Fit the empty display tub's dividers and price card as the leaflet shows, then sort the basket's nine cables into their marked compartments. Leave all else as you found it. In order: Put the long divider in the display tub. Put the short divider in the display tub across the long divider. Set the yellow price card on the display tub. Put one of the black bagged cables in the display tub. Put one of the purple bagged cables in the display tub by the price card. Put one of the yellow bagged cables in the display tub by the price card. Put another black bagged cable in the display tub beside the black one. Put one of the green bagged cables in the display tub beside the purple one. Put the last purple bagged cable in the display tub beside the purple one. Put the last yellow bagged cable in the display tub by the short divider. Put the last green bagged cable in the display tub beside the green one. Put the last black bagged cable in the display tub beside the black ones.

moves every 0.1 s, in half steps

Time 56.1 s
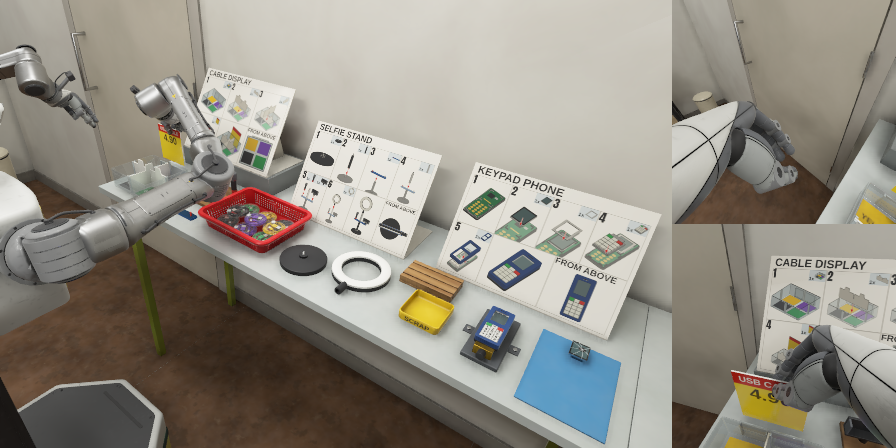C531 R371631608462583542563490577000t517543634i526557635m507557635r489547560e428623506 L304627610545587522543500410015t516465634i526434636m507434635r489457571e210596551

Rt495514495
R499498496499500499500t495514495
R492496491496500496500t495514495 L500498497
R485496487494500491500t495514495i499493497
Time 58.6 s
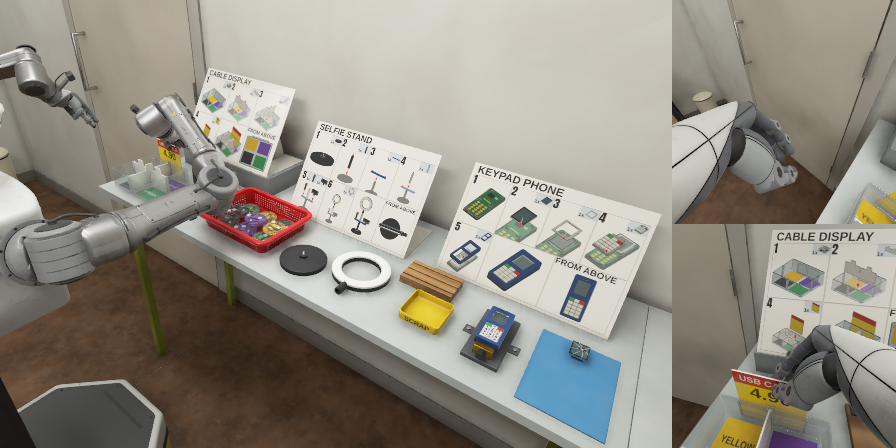C531 R369645606462583541563490577000t517543634i526557635m507557635r489547560e430632504 L304627610545587522543500410015t516465634i526434636m507434635r489457571e210596551

R500506497t494514495
Rt494514495
Rt494514495
Rt494514495
Rt496510496i499495498m500496498
R500496497t499503499i500499499m500499499
Rt500499500i500501500m500501500
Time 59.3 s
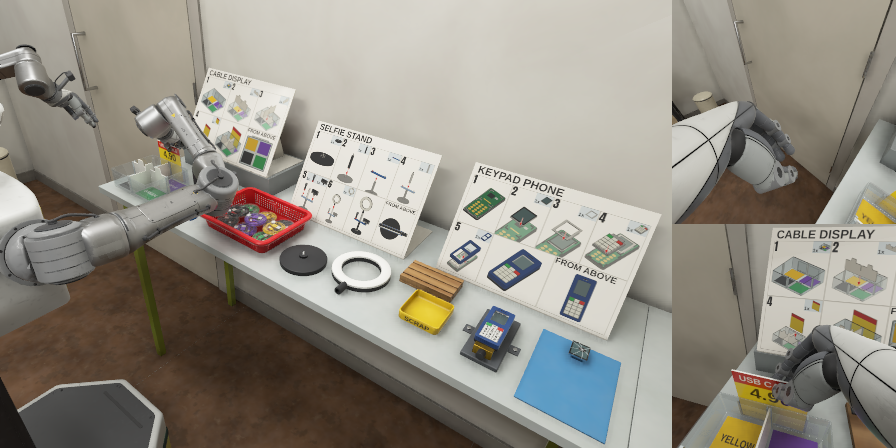C531 R369646606462583541563490577000t517542634i526557635m507557635r489547560e430632504 L304627610545587522543500410015t516465634i526434636m507434635r489457571e210596551

hold
Rt500499500i500501500m500501500
Ri500501500m500501500
Rt500497500i500503500m500503500
